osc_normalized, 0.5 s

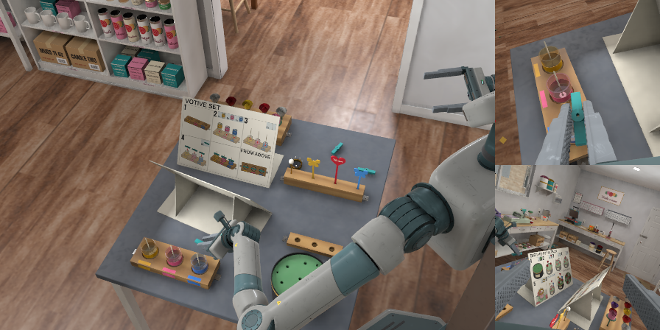R 440 -243 513, 53 84 -8, 84 -51 18, 128. L 570 580 177, 64 30 -71, 42 -91 0, 17. Base. Camera -363 887 1634, 59 -31 -75, -53 -84 -6

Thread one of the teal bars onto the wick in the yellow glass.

[0.000, 0.002, 0.000, 0.000, 0.000, 0.000, -1.00, 0.526, 0.498, 0.022, 0.004, 0.002, 0.161, 0.99, 0.000, 0.000, 0.000]
